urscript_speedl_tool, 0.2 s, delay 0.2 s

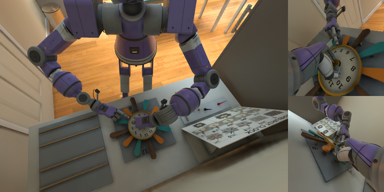R -120 767 269, 48 85 -21, 77 -52 -35, 0, tips 33 78 95, 29 110 122, 5 40 64, -10 37 58. L 13 747 222, 0 100 0, 100 0 2, 13, tips 17 -27 107, 18 -65 108, 7 -45 62, -10 -43 56. Base. Camera 785, 3 88 48, 100 -3 0

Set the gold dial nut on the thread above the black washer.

speedl(in_tool([0.000, 0.000, 0.000, 0.00, 0.00, 0.00]), a=5) # right
rq_move(255) # right
set_thumb([0.000, 0.000, 0.000]) # right
set_index([0.000, 0.000, 0.000]) # right
set_middle([0.000, 0.000, 0.000]) # right
set_ring([0.000, 0.000, 0.000]) # right
speedl(in_tool([0.001, -0.003, 0.000, 0.01, 0.03, 1.97]), a=5) # left
rq_move(255) # left
set_thumb([0.000, 0.000, 0.000]) # left
set_index([0.000, 0.000, 0.000]) # left
set_middle([0.000, 0.000, 0.000]) # left
set_ring([0.000, 0.000, 0.000]) # left
set_base([0.000, 0.000, 0.00])
